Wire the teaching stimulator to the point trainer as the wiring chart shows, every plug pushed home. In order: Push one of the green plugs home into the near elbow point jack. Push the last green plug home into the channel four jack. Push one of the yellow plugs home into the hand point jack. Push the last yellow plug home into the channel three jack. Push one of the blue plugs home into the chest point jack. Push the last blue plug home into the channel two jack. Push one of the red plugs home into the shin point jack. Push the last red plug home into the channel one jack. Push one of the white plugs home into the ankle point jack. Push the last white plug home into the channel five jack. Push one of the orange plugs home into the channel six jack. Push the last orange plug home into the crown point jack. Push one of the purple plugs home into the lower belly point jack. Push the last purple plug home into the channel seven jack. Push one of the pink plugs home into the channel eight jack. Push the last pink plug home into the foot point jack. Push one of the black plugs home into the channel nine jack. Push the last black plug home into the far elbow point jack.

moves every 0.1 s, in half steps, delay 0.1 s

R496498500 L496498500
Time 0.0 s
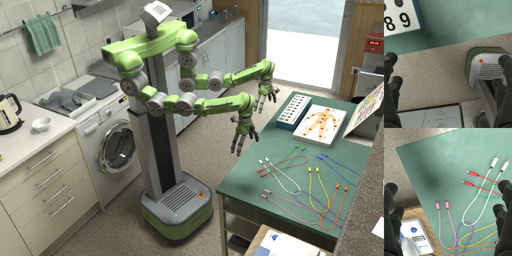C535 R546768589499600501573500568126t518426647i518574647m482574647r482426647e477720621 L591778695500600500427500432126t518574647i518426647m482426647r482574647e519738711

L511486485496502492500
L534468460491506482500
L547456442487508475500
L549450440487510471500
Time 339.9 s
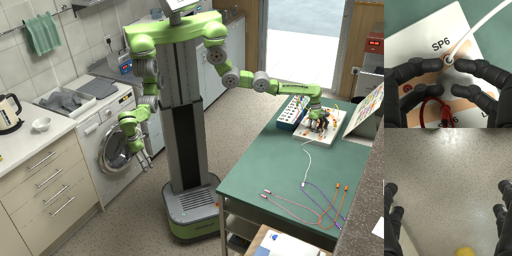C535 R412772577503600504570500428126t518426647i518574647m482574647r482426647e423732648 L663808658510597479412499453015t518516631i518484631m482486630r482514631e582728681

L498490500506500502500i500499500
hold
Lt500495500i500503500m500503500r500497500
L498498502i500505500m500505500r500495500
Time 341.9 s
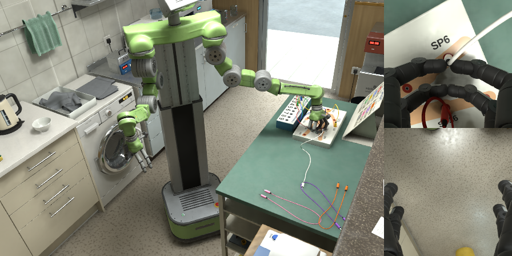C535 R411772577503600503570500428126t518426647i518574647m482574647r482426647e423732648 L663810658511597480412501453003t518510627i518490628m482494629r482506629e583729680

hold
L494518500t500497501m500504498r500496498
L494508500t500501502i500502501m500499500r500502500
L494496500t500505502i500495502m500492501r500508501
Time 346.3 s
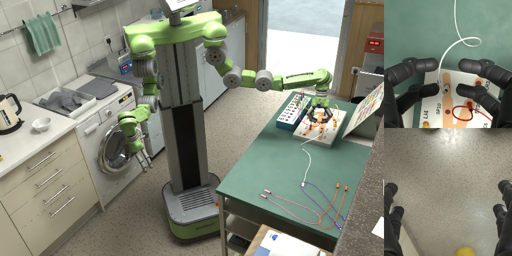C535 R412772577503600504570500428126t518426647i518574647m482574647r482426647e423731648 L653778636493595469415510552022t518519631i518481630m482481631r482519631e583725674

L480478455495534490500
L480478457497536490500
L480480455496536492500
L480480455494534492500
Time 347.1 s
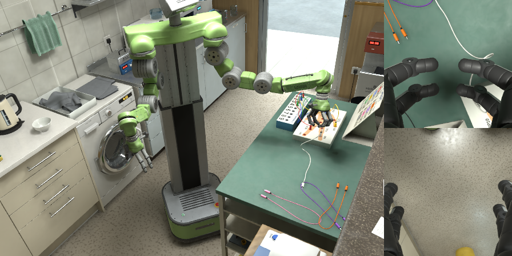C535 R412772577503600504570500428126t518426647i518574647m482574647r482426647e423731648 L645770616490594467457526586022t518519631i518481630m482481631r482519631e581724665

L482482461495534490500
L482482461495534490500
L482482465495534490500
L482484467495534490500
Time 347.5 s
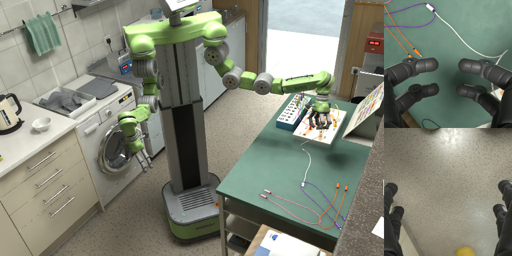C535 R412772577503600504570500428126t518426647i518574647m482574647r482426647e423731648 L641766606488593466486532594022t518519631i518481630m482481631r482519631e581722661

L486484469495534490500
L485484471495536490500
L485488473495536490500
L487488475493534490500
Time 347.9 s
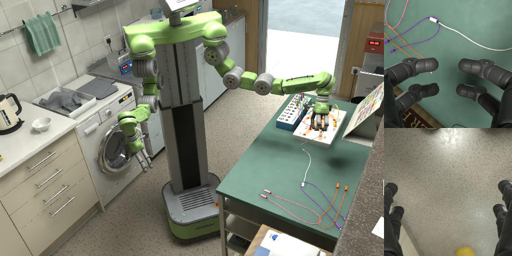C535 R412772577503600504570500428126t518426647i518574647m482574647r482426647e423731648 L639764601486593466511536593022t518519631i518481630m482481631r482519631e581721657

L489488479493534490500
L489490483493534490500
L491490488493534488500
L490494492495534488500
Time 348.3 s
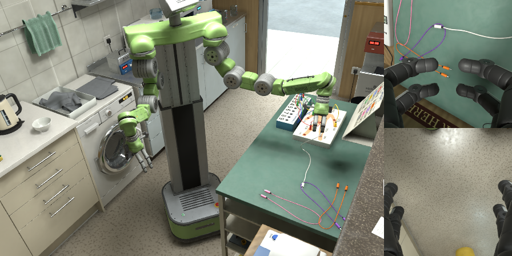C535 R412772577503600504570500428126t518426647i518574647m482574647r482426647e423731648 L637762596485592464538539584022t518519631i518481630m482481631r482519631e581721656

L492496494494528492500
Re500498498 L496496498496514496500e504508496
hold
hold
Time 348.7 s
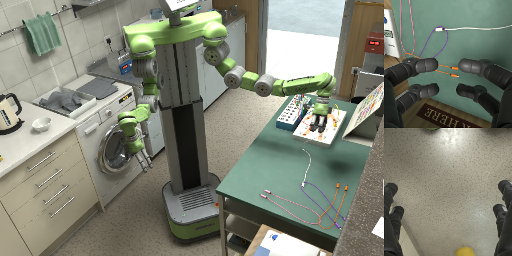C535 R412772577503600504570500428126t518426647i518574647m482574647r482426647e423731648 L637761595484592464550539577022t518519631i518481630m482481631r482519631e581722655

hold
R498502502 L496500502
R498508502e500514496 L496508502e500508498
R498518502e500524496 L496518502e500520498
R498530500e500532498 L498528502e500530498
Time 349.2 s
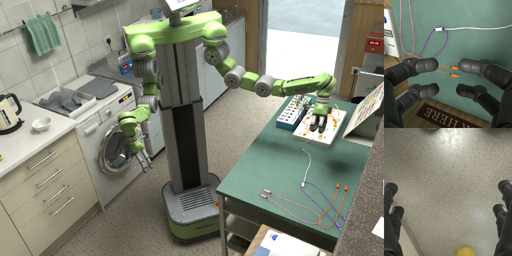C535 R412773577503600504570500428126t518426647i518574647m482574647r482426647e423734648 L636763595484592464550539577022t518519631i518481630m482481631r482519631e581724655

R498540500e500540498 L498536502e500538498
R498548502e500548498 L498546502e500546498
R496554502e500554500 L498552502e500550498
R496552502e500550498 L498550502e500548498
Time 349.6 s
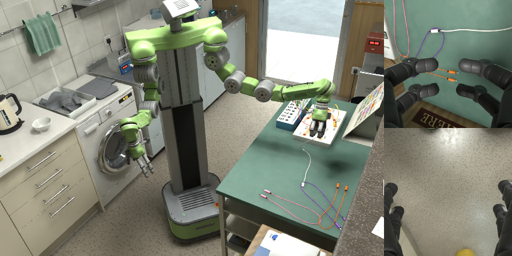C535 R412783577503600504570501428126t518426647i518574647m482574647r482426647e423744648 L637773595484592464550539577022t518519631i518481630m482481631r482519631e581734655

R498548502e500548498 L496546502e500546498
R498544502e500544498 L496540500e500544498
R498542502e500542498 L498540500e500542498
R498542502e500542498 L498540502e500540498
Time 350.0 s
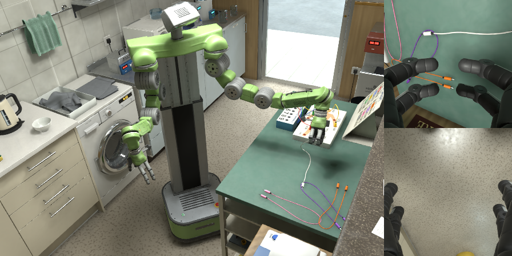C535 R412795577503600504570500428126t518426647i518574647m482574647r482426647e423754648 L637785595484592464550539577022t518519631i518481630m482481631r482519631e581744655

R498540502e500540498 L498536502e500540498
R498538502e500540498 L498536502e500540498
R498540502e500540498 L498536502e500540498
R498540502e500540498 L496538502e500540498
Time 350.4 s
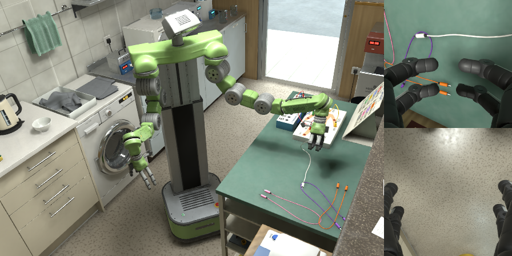C535 R412803577503600504570500428126t518426647i518574647m482574647r482426647e423763648 L637793595484592464550539577022t518519631i518481630m482481631r482519631e581753655

R498538502e500540498 L496536500e500538498
R498540502e500540498 L498536500e500538498
R498538500e500540498 L498536502e500538498
R498538500e500538498 L498536502e500538500
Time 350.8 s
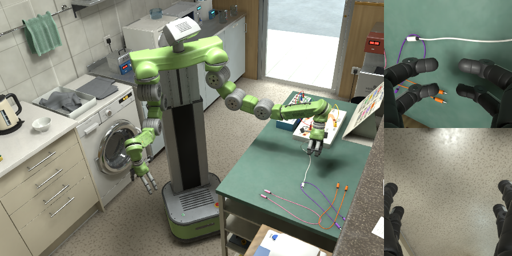C535 R412812577503600504570501428126t518426647i518574647m482574647r482426647e423772648 L637801595484592464550539577022t518519631i518481630m482481631r482519631e581762655

R498538502e500538498 L498536502e500538498
R498534502e500536498 L498532502e500536498
R498526502e500530498 L498524502e502532498
R498514502e500518498 L498512502e502522496
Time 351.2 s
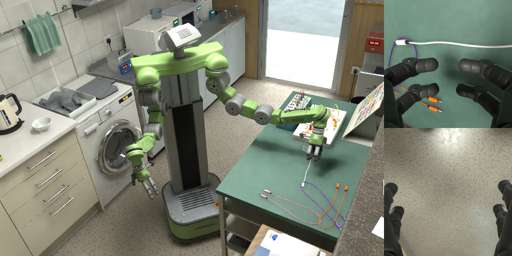C535 R412820577503600504570500428126t518426647i518574647m482574647r482426647e423780648 L637809595484592464550539577022t518519631i518481630m482481631r482519631e581770655

R498506502 Le502510498
L496500502
hold
hold
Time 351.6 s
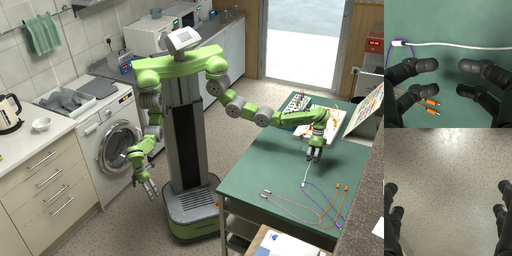C535 R412821577503600504570500428126t518426647i518574647m482574647r482426647e423781648 L636810595484592464550539577022t518519631i518481630m482481631r482519631e581771655

L494494496498514496500
L491488490495528490500
L489486485493534488500
L487488483493534490500
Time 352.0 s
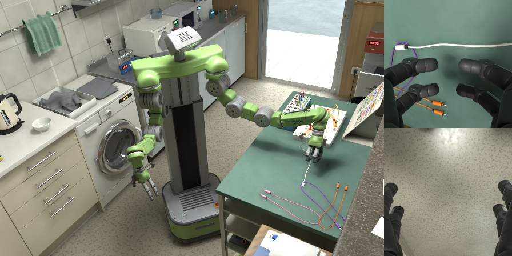C535 R412821577503600504570500428126t518426647i518574647m482574647r482426647e423781648 L635809594484592464562538569022t518519631i518481630m482481631r482519631e581771654

L485488479493534490500
L483490477493534488500
L481492475493534488500
L481492473491534488500
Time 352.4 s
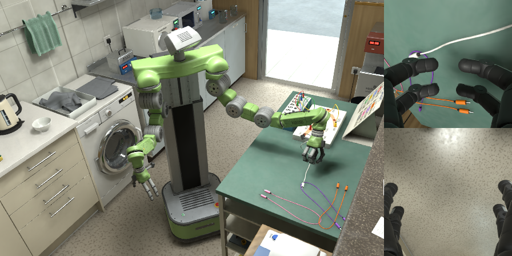C535 R412821577503600504570500428126t518426647i518574647m482574647r482426647e423781648 L632807589482591463581535548022t518519631i518481630m482481631r482519631e581770651

L481492473491534488500
L479494473493534488500
L479494473493534488500
L477496473491534490500
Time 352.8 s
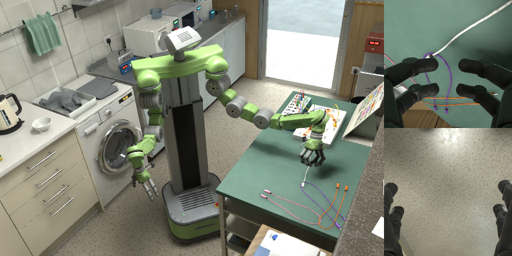C535 R412821577503600504570500428126t518426647i518574647m482574647r482426647e423781648 L628806582480591463593529522022t518519631i518481630m482481631r482519631e580770648

L477496473491532490500
L479498473491532488500
L479498475491534488500
L479500477491534488500
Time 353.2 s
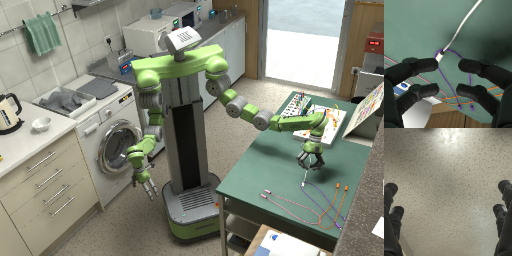C535 R412821577503600504570500428126t518426647i518574647m482574647r482426647e423781648 L624806576478590462598522495022t518519631i518481630m482481631r482519631e578770645

L481502479491532488500
L481502481491532488500
L483504485489534487500
L485506487489534487500
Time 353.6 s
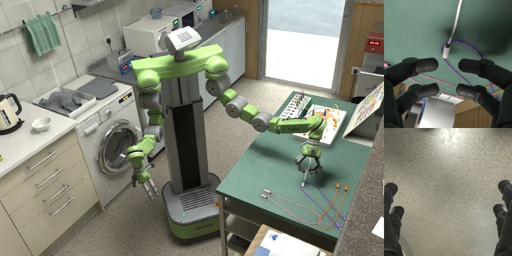C535 R412821577503600504570500428126t518426647i518574647m482574647r482426647e423781648 L620807571477589461594511469022t518519631i518481630m482481631r482519631e577771643

L486510491491530488500
L490510494491528490500
L492508498494518494500
hold
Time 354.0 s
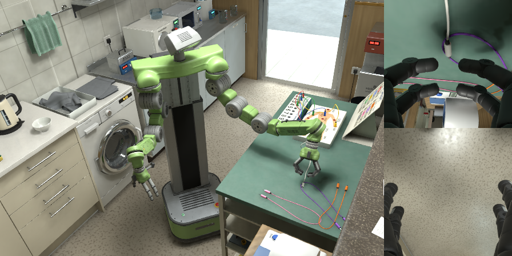C535 R412821577503600504570500428126t518426647i518574647m482574647r482426647e423781648 L618809569475588460586501448022t518519631i518481630m482481631r482519631e576773642

hold
hold
L492516492488494505500
L487536483475488511500
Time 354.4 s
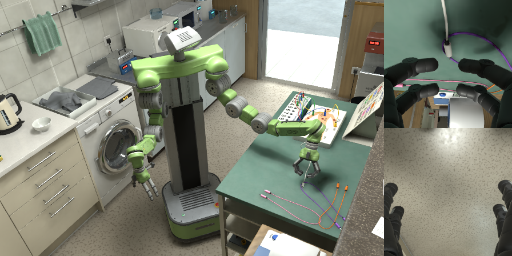C535 R412821577503600504570500428126t518426647i518574647m482574647r482426647e423781648 L617811568475586457586500449022t518519631i518481630m482481631r482519631e576775643

L487542485473486513500
L491538490473486513500
L496532496475486513500
L498528500479490511500
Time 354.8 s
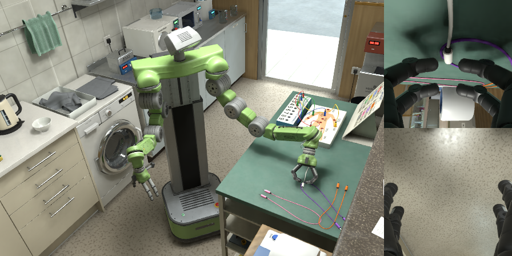C535 R412821577503600504570500428126t518426647i518574647m482574647r482426647e423781648 L615819564472574439591500458022t518519631i518481630m482481631r482519631e572785649

L500514502486494505500
hold
hold
L496498502
